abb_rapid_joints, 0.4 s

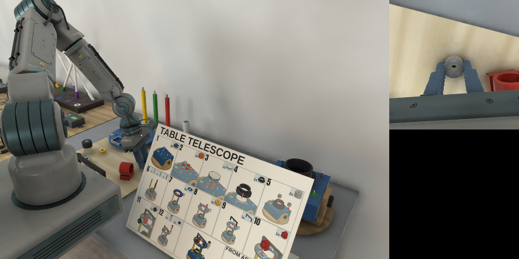R joints -58 55 -45 131 74 21 26, 420 60 26, 8 -25 -97, -95 -32 0, 27. Torso joints 577. Base. Camera -198 -623 619, 72 53 -45, 60 -80 1
MoveAbsJ [-57.9,54.5,-44.6,131.4,73.7,20.9,25.8], vmax, fine, tool0;
g_MoveTo 27.4;
Set_torso [577.4];
Set_base [0.0,0.0,0.0];

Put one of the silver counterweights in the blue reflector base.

MoveAbsJ [-54.3,50.0,-51.3,132.4,68.1,23.9,20.4], vmax, fine, tool0;
g_MoveTo 20.9;
Set_base [-0.2,0.0,0.0];
